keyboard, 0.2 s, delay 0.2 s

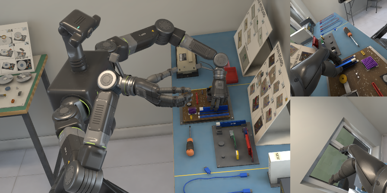R -20 784 1127, 97 -1 26, 26 5 -96, 96, tips 15 -12 123, 21 106 124, 4 106 125, -13 107 122, -28 104 102. L 104 1380 1735, -22 98 1, 2 -1 100, 3, tips 15 -38 124, 24 -56 125, 6 -56 125, -10 -42 56, -22 -42 51. Base. Camera 1435, -10 59 80, 99 16 0

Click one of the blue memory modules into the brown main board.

L> f1 x3
